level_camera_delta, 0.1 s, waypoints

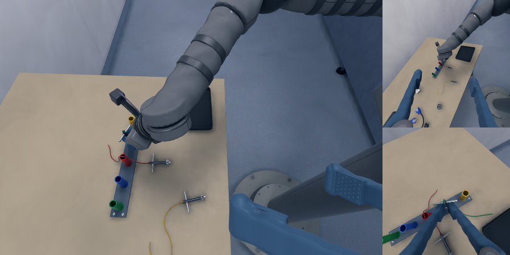R -179 536 261, -53 82 23, 39 0 92, 5. L 97 198 36, -52 68 53, 86 41 31, 124. Camera 606, -1 88 48, 100 1 0

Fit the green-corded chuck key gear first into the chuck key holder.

R500500500499501499522
